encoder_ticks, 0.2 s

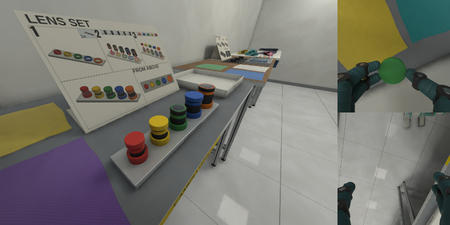R joints 82 83 -38 115 104 -108 -35, 412 -295 255, 1 0 -100, 0 100 0, 126, tips 0 -75 146, 12 74 147, -12 74 147. L joints 57 134 -79 96 -52 61 100, 228 661 160, 0 0 -100, -63 77 0, 40, tips 0 28 145, 12 -30 146, -12 -29 146. Torso joints 447. Base. Head 20 32. Camera 189 31 209, 80 29 -53, 34 -94 0
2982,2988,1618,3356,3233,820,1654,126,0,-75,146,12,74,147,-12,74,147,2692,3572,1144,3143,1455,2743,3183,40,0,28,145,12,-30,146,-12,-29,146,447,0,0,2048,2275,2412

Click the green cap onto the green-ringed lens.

2981,2989,1618,3357,3234,821,1653,126,0,-75,146,12,74,147,-12,74,147,2688,3581,1216,3194,1435,2772,3215,25,0,22,143,12,-24,145,-12,-24,145,447,0,0,2048,2274,2412
